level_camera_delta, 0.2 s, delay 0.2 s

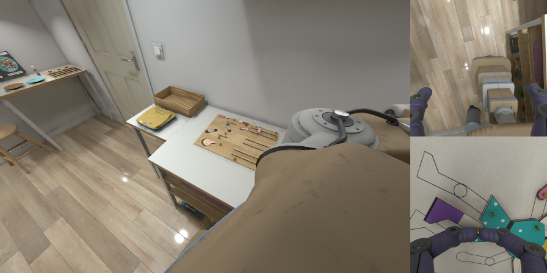R 579 536 305, 0 100 0, 11 0 99, 0, tips 0 -9 130, 0 7 131. L -375 175 42, 0 100 0, 64 0 77, 126, tips 0 75 146, 0 -74 147. Base. Head -50 45. Camera 585, 0 71 71, 100 0 0

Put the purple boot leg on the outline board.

R501501500500500500501t500508495i500487492 L501500500 B500510449 E501500
